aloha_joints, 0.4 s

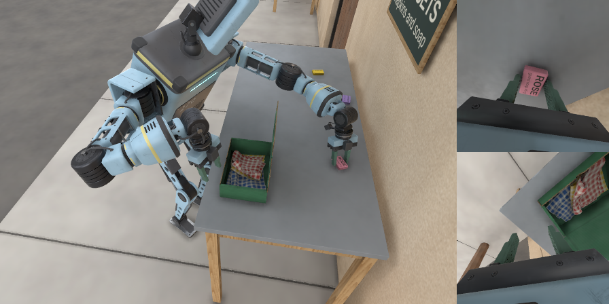R joints 120 69 -74 128 95 -94 60, 423 -287 204, 17 9 -98, -1 100 9, 60. L joints 107 15 -82 34 85 -69 -20, 733 203 16, 22 -16 -96, 61 79 0, 48. Torso joints 388. Base. Camera 861 -796 973, -41 57 -71, 81 58 0
[1.863, 0.263, -1.433, 0.601, 1.482, -1.197, -0.345, 0.44, 2.101, 1.198, -1.299, 2.232, 1.665, -1.634, 1.043, 0.55, 0.388, 0.000, 0.000, 0.000]

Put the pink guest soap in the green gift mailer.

[1.863, 0.263, -1.433, 0.601, 1.482, -1.198, -0.345, 0.40, 2.102, 1.198, -1.299, 2.232, 1.665, -1.634, 1.043, 0.55, 0.388, 0.000, 0.000, 0.000]
